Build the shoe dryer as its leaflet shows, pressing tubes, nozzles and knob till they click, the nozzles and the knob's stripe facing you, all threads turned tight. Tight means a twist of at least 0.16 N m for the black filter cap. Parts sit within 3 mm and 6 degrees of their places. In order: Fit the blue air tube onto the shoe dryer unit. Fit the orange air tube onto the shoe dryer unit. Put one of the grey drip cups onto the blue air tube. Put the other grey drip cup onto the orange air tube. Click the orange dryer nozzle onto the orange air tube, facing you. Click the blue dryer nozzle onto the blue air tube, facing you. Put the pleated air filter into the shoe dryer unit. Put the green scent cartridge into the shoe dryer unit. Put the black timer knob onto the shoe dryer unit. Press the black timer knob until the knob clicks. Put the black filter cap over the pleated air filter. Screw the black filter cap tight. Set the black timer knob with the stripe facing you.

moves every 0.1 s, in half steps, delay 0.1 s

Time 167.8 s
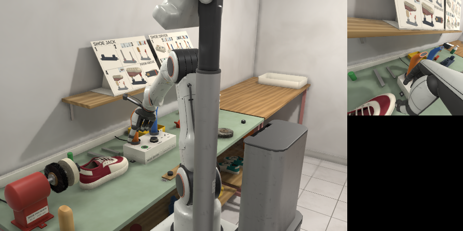C519 R447648612461592497500503600033t522527677i522600678m509561606r486557594l469555585e509543496

R398502495500504494500t499500500i499500500l501500500
R396512503502506494500t499504500
R393524505504508494500t500507499i500495499r500500499l500500499
R398536501504508494500t500501500i500500499r500501500l500500499
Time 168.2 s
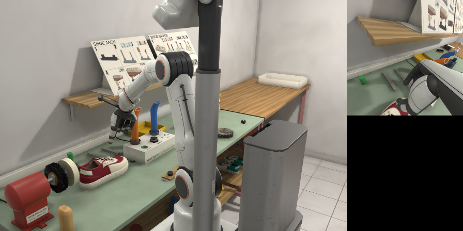C519 R424649612466594499504503600028t521531677i521599678m509561605r486557594l470555585e501545499

R402546500506508494500t500501500i500501500l501500500
R406550500506506494500m500501501r500500501l501500501
R404546500507504492500
R402538504505504490500t500501500
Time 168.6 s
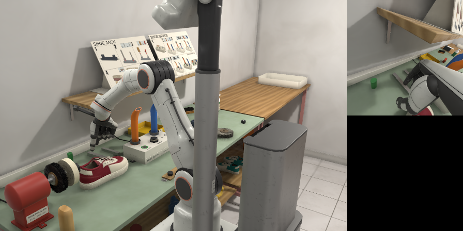C519 R402660612471596503509500600026t521533677i521599678m509562605r486557594l470555585e486553506

R399522509503504488500
R405508516501502488500
R427496515501498490500
R453492511500498494500
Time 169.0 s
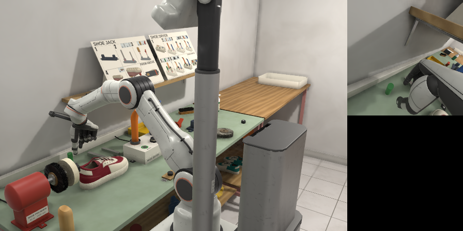C519 R381664615481598504510498599026t521533677i521600678m509562606r486557594l470555585e470568513

R480492507500498498500
hold
R502498500
hold
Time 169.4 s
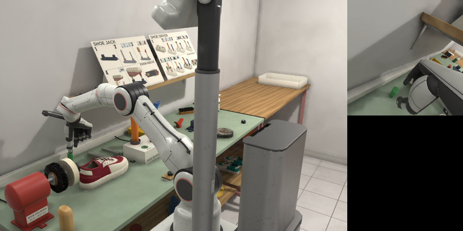C519 R377663616483599504509498600026t521534677i521600678m509562606r486557594l470555585e465574515

R502498500500500500500
R502496500
hold
hold
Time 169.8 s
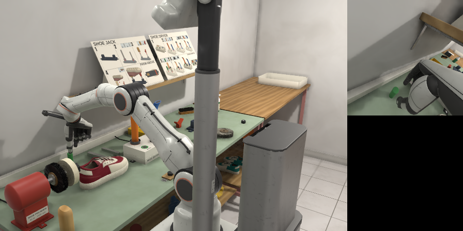C519 R377663616483599504509498600026t521534677i521600678m509562606r486557594l470555585e465574515

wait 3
R502500502
hold
R504498500
hold
hold
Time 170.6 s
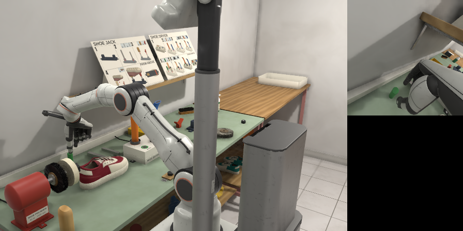C519 R377663617483599504509498600026t521534677i521600678m509562606r486557594l470555585e465574515

R494510502
R488520503
R484532503502502500500
R484532503
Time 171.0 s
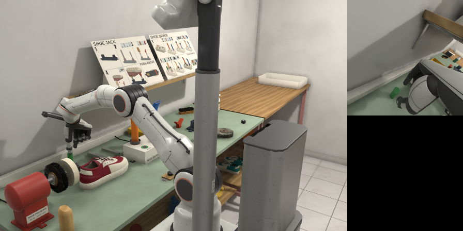C519 R376666617484599503509498600026t521534677i521600678m509562606r486557594l470555585e464576516

R488530499
R494518500
R498508500
hold
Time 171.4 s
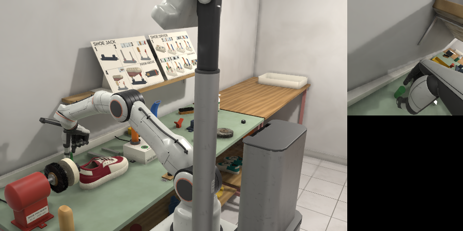C519 R373672617483599504510497599026t521534677i521600678m509562606r486557594l470555585e461581517

hold
Rt500503500i500497500
Rt500505500i500495500
Ri500495500
Rt500504500i500495500
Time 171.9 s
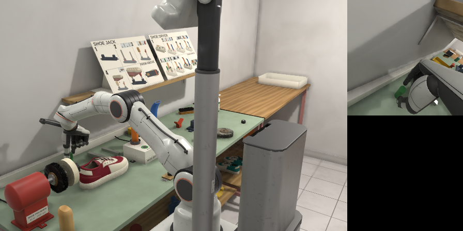C519 R373673618483598505510497599022t521536677i522597678m509562606r486557594l470555585e461581517

Rt500504500i500495500
Rt500504500i500495500
Rt500504500i500495500
Rt500504500i500494500
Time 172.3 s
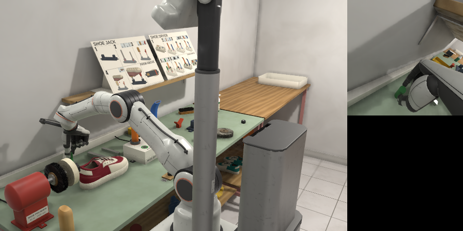C519 R373673618483598505510497599014t522541677i522591678m509562606r486557594l470555585e461581517

Rt499504500i500494500
Rt500501500i500499500
Rt500506498i501494498m500500498r500500498l500500499
Rt501512496i502487495m500499495r500500496l500500496
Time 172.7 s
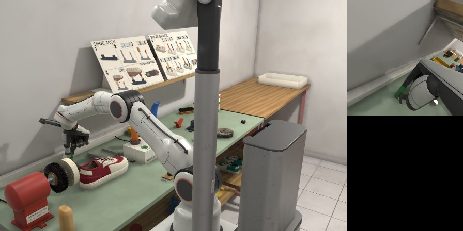C519 R373672618483598505510497599010t521544677i522587679m509562606r486557594l470555585e461581517

Rt502517495i503482494r500500496l501500496
Rt502517495i503484495m500500495r500500496l501501496
Rm500500495r500500496l501501496
Rr500500496
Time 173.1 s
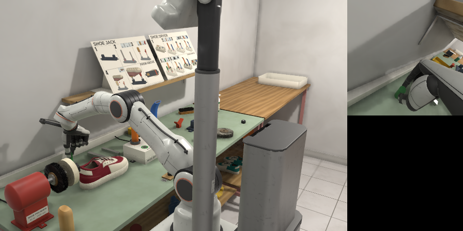C519 R373673618483598505510497599008t521545676i522585678m509562601r486557590l470556581e461581517

Rm500500496r500501496l501501497
R502496498t502519495i502482494m500500496r500501496l500501497
R502486498t502521494i502480493m500500496r500501496l500501497
R506474498t502522494i503479493m500500496r499501496l500501497
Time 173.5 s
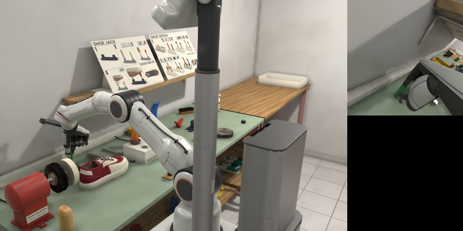C519 R373673618483598505510497599007t521545676i523585678m510562595r486558585l470557576e461581517

R522466499502500502500m500501496l500501497
R544466501506502502500r499502498l500501498
R572470501510506503500t503521493m499502498r500502498l500501499
R592474498514508505500
